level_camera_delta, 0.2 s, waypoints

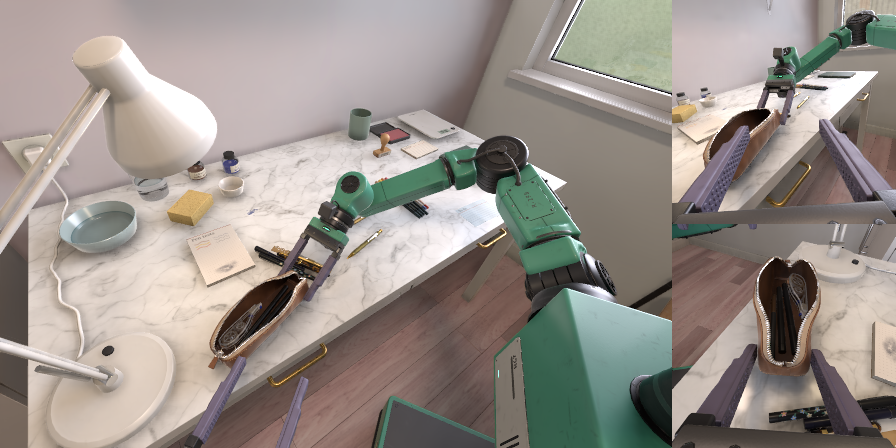R -42 504 351, -49 56 -67, -81 0 59, 61. L -56 433 151, 27 7 96, 96 0 -27, 80. Camera 539, 5 68 73, 100 -8 0

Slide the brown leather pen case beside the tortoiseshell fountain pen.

R500520498500500501490 L501500500500500500500
